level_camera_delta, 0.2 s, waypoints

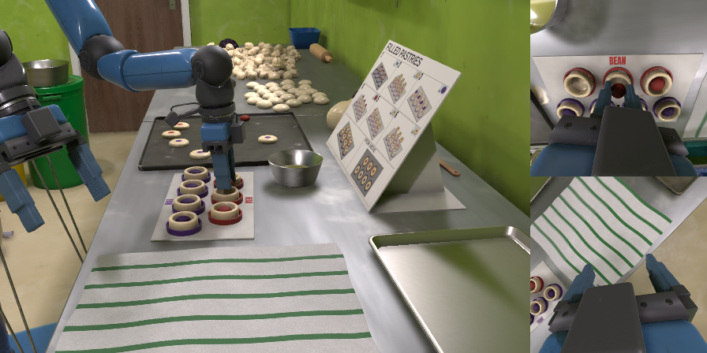R -253 285 635, 48 82 -30, -53 0 -85, 94. L -83 405 1010, 7 100 -1, -18 0 -98, 26. Base. Camera 456, -1 37 93, 100 1 0

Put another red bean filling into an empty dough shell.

R500500500 L500507500500500500499 B500500500
